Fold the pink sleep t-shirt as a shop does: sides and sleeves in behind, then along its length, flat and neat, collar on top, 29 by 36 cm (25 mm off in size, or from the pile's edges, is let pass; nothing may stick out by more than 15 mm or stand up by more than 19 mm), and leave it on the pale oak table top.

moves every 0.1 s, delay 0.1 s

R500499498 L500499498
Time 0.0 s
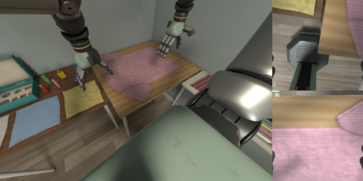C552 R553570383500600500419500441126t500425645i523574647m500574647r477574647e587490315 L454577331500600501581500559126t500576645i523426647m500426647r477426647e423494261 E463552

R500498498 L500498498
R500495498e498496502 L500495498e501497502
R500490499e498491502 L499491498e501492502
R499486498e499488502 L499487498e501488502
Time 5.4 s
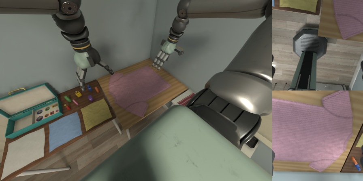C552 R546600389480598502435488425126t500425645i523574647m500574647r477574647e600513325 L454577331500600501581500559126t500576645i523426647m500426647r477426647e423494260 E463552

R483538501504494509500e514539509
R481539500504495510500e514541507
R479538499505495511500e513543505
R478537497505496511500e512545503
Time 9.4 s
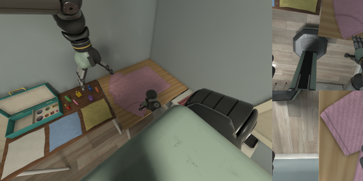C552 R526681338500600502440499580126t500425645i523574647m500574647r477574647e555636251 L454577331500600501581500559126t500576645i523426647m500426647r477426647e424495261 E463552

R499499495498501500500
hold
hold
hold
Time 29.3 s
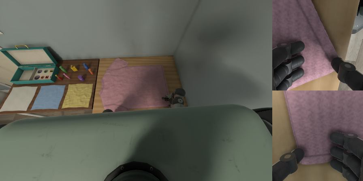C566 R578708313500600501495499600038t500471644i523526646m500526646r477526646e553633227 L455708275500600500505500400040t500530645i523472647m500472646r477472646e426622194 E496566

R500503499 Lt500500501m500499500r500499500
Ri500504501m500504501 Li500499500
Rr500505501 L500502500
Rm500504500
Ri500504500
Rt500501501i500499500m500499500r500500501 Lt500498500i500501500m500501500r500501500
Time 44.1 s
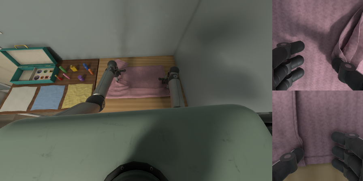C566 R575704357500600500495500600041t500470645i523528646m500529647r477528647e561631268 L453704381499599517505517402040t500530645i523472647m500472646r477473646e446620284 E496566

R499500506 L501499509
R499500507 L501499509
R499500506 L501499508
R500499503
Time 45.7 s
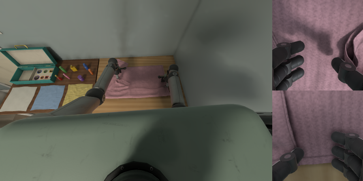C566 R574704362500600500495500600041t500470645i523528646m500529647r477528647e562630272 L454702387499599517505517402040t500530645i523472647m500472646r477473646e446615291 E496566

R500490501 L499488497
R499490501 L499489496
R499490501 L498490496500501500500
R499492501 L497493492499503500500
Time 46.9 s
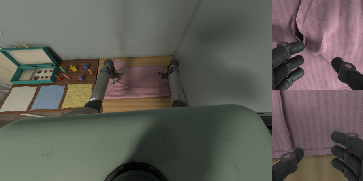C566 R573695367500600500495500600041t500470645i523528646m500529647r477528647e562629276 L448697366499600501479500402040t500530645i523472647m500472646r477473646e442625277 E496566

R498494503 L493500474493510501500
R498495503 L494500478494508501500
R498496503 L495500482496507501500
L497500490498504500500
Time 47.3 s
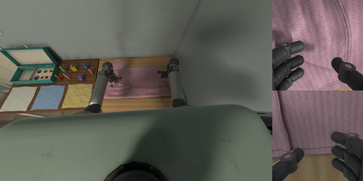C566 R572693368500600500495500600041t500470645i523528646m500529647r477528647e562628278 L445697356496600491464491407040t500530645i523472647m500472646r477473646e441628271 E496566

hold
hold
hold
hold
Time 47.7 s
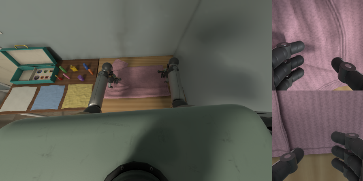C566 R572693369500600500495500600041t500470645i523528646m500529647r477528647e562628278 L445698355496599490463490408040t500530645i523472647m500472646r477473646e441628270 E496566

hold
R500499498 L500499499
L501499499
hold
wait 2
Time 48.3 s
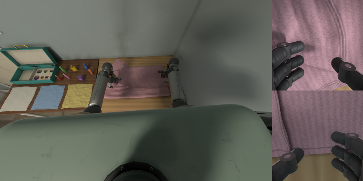C566 R572693368500600500495500600041t500470645i523528646m500529647r477528647e562628277 L445697355496599490463490408040t500530645i523472647m500472646r477473646e441628270 E496566

hold
L499499497 B501500500
L500499496 B502500500
L500499495 B504500500
L500499495 B505500500
L499500493 B506499500
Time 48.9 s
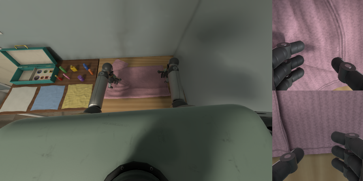C566 R572693369500600500495500600041t500470645i523528646m500529647r477528647e562628278 L445697354496599491463490408040t500530645i523472647m500472646r477473646e441628270 E496566

R500499499 L499500492 B507499500
L500499491 B509500500
L500499490 B510500500
L500500488 B510499500
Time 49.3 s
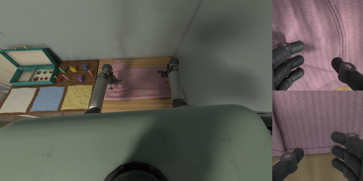C566 R572693368500600500495500600041t500470645i523528646m500529647r477528647e562628278 L445697350496599491463490408040t500530645i523472647m500472646r477473646e441630266 E496566

L500500488 B511499500
L500499486 B512499500
L500499486 B513499500
L500499486 B514499500
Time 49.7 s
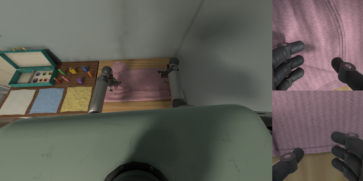C566 R572693368500600500495500600041t500470645i523528646m500529647r477528647e562628278 L445697345496599491463490408040t500530645i523472647m500472646r477473646e441632260 E496566

L500499485 B514499499
L499500484 B515499499
L499499484 B515500500
L500499483 B516500500
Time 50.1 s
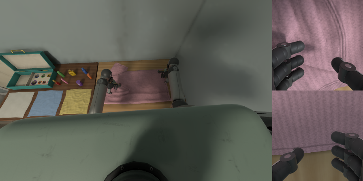C566 R572693368500600500495500600041t500470645i523528646m500529647r477528647e562628279 L445697339496599491463490408040t500530645i523472647m500472646r477473646e441633254 E496566

L500500483 B516499500
L500500483 B517498500
L500499482 B517499500
L500499483 B516499500
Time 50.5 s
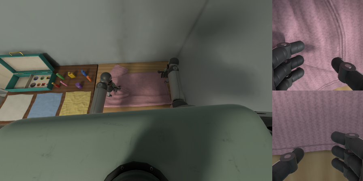C566 R572693369500600500495500600041t500470645i523528646m500529647r477528647e562628278 L446697332497600491463490408040t500530645i523472647m500472646r477473646e442634248 E496566

L500499482 B517499500
L500500481 B517499500
L500500483 B516499500
L500499484 B516499500
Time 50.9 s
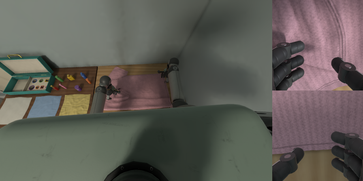C566 R572693368500600500495500600041t500470645i523528646m500529647r477528647e562628279 L445697324496599491463490408040t500530645i523472647m500472646r477473646e442635239 E496566

L500499483 B516499500
L500500484 B515499499
L500499484 B515499500
L500499485 B514499500
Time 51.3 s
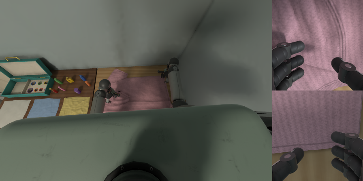C566 R572693368500600500495500600041t500470645i523528646m500529647r477528647e562628279 L445697317496599491463490408040t500530645i523472647m500472646r477473646e442635232 E496566

L500500486 B513499500
L500500487 B513499500
L500499487 B512499500
L500499489 B511500500
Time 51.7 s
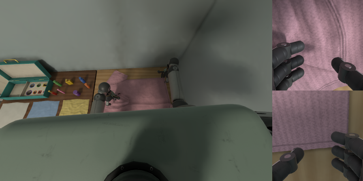C566 R572693369500600500495500600041t500470645i523528646m500529647r477528647e562628279 L445697311496599490463490408040t500530645i523472647m500472646r477473646e441634227 E496566

L500500489 B510500500
L499500490 B509500500
L499499492 B507499500
L500499492 B506499500
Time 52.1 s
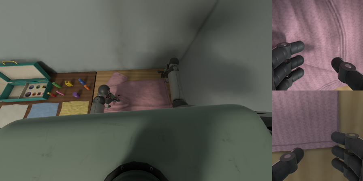C566 R572693369500600500495500600041t500470645i523528646m500529647r477528647e562628278 L445697308497599491463490408040t500530645i523472647m500472646r477473646e441634223 E496566

L500499493 B506499500
L500499496 B504500500
L500500497 B503500500
L500500497
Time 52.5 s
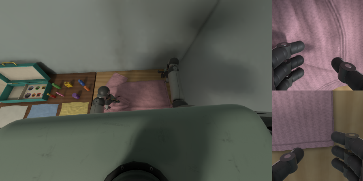C566 R572693368500600500495500600041t500470645i523528646m500529647r477528647e562628278 L445697305496599490463490408040t500530645i523472647m500472646r477473646e441633220 E496566

hold
hold
hold
L500499499
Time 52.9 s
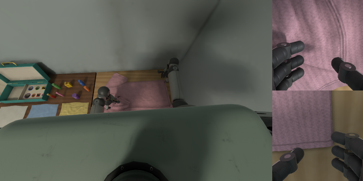C566 R572693369500600500495500600041t500470645i523528646m500529647r477528647e562628278 L446697305496599491463490408040t500530645i523472647m500472646r477473646e441633220 E496566

R500498500e500504501 Le502505501
Re501510501 Le503510501
Re501514500 L500499499e504514501
Re501516500 Le505516501
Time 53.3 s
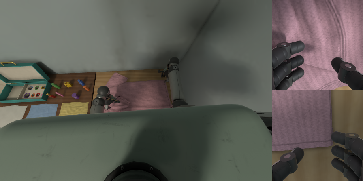C566 R572691369500600500495500600041t500470645i523528646m500529647r477528647e562628278 L446695305497599491463490408040t500530645i523472647m500472646r477473646e442633220 E496566

Re501517501 Le505518501
Re501518502 Le505519502
R499499499e501517502 Le505518503
Re501514503 Le504515503
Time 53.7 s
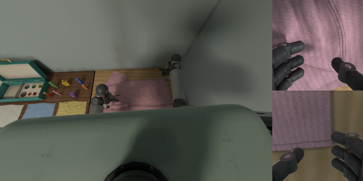C566 R572682369501600500495500600041t500470645i523528646m500529647r477528647e563629278 L446687305497599491463490408040t500530645i523472647m500472646r477473646e444634220 E496566

Re501510503 L499500500e502512503
R499500499 Le501508502
hold
R500499499
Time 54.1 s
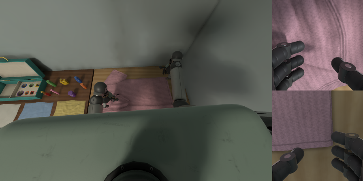C566 R572678369501600500495500600041t500470645i523528646m500529647r477528647e563628278 L445682305497599491463490408040t500530645i523472647m500472646r477473646e445633221 E496566

hold
hold
hold
L500503499
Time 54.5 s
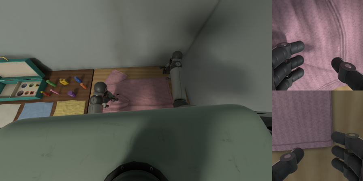C566 R572678369501600500495500600041t500470645i523528646m500529647r477528647e563628278 L446682305497599490463490408040t500530645i523472647m500472646r477473646e445633221 E496566

R499500499 L500506499
R499501499 L500509500
L500510501
R500500499 L500510501
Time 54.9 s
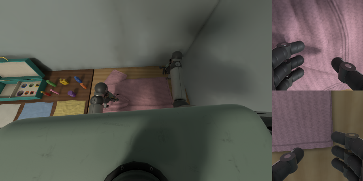C566 R572679369501600500495500600041t500470645i523528646m500529647r477528647e563628278 L446686305496599490463490408040t500530645i523472647m500472646r477473646e444633221 E496566

R500501499 L500510500
L500509500
R500500499 L500507501
R500501499 L502504506
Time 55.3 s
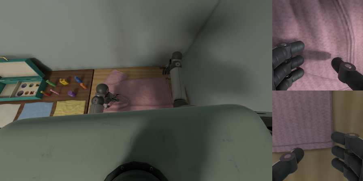C566 R572679369500600500495500600041t500470645i523528646m500529647r477528647e563628278 L446690306496599490463490408040t500530645i523472647m500472646r477473646e443634221 E496566

L503501510
R499501500 L504500512
R499501500 L504500512
R499501499 L504499511
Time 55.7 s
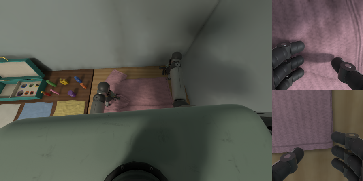C566 R572680369500600500495500600041t500470645i523528646m500529647r477528647e563628278 L447691311496599490463490408040t500530645i523472647m500472646r477473646e443634227 E496566

L504499511
R500501498 L504500512
R500501499 L504500512
R499501499 L504500512
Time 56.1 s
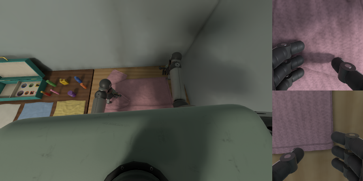C566 R572681369501600500495500600041t500470645i523528646m500529647r477528647e563628278 L449691316496599490463490408040t500530645i523472647m500472646r477473646e443635231 E496566

R499501499 L504500512
R500501499 L504499512
R500501499 L504499511
R500501499 L504500511
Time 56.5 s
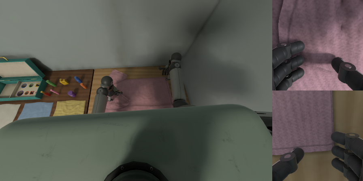C566 R572682369500600500495500600041t500470645i523528646m500529647r477528647e563628278 L451691321496599490463490408040t500530645i523472647m500472646r477473646e443635236 E496566

R499501499 L504500512
R499501499 L503500512
R499501499 L503500511
R500501499 L504499511
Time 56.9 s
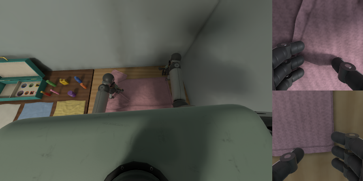C566 R572683368500600500495500600041t500470645i523528646m500529647r477528647e563628277 L453691327496599490463490408040t500530645i523472647m500472646r477473646e444635243 E496566

R500501499 L504499512
R500501499 L504500512
R499502499 L504499511
L503494512
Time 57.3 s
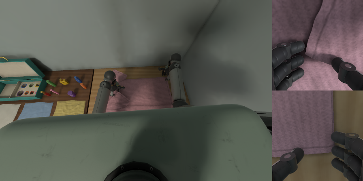C566 R572683369500600500495500600041t500470645i523528646m500529647r477528647e563628277 L454691332496599490463490408040t500530645i523472647m500472646r477473646e444634248 E496566

R499501499 L502489513
R500501499 L502487514
R500501499 L502488514
R500501499 L501492514
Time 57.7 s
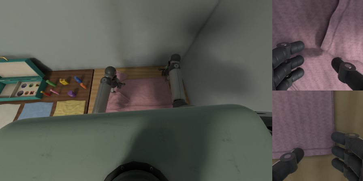C566 R571685368500600500495500600041t500470645i523528646m500529647r477528647e562628277 L456687339496599490463490408040t500530645i523472647m500472646r477473646e445633255 E496566

R499501499 L499496515501501500500
R499501499 L499498517501502500500
L499498520502503499500
R500500499 L499497524502503499500
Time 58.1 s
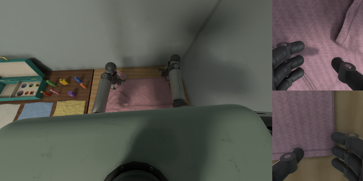C566 R571685368500600500495500600041t500470645i523528646m500529647r477528647e562628277 L456685348497600492460491409040t500530645i523472647m500472646r477473646e446631262 E496566

R500501499 L498497526502503499500
L498497527502503499500
R499501499 L499497529503503499500
L499497530503503499500
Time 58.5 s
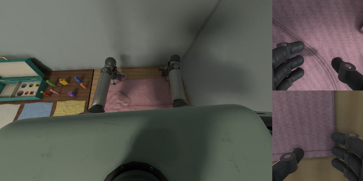C566 R571686368500600500495500600041t500470645i523528646m500529647r477528647e562628277 L455685358498600494457494410040t500530645i523472647m500472646r477473646e446628270 E496566

R499500499 L498497529502503499500
R500500499 L498496527502503499500
R500501499500500501500 L498496527503503499500
L499497524503503499500
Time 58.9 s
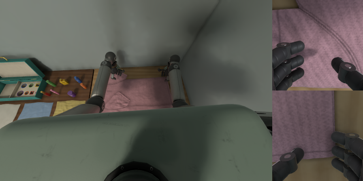C566 R571687368500600500495500600041t500470645i523528646m500529647r477528647e562628277 L455684371499600497453497412040t500530645i523472647m500472646r477473646e445622282 E496566

R499500499 L498497521502503499500
L499497519
L499498515501501500500
L499498507501501500500
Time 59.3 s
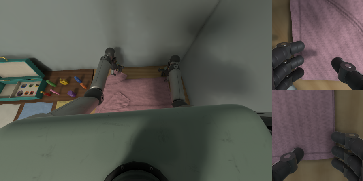C566 R571687368500600500495500600041t500470645i523528646m500529647r477528647e562628277 L455683381500600499450499414040t500530645i523472647m500472646r477473646e445615291 E496566

L499498501
R500499498
hold
Rt500502500i500499500m500498500r500498500 L500500499t500499500i500502500m500501500r500501500
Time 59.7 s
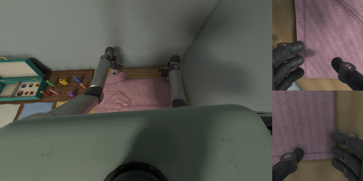C566 R571687368500600500495500600041t500470645i523528646m500529647r477528647e562628277 L454683382500600500449500414040t500530645i523472647m500472646r477473646e445614293 E496566

R500500500t500504500i500496500m500495500r500496500 L498502501i500501500
R500502500t500506499i500497500m500497499r500497499 L497504502501499500500t500494499i500503500m500503500r500503500
R500503500t500501500i500499500m500499500r500499500 L496506503501498500500t500498500i500501500m500502500r500501500
R500502501t500501500m500499500 L495508504500498500500t500496500i500503500m500502500r500502500
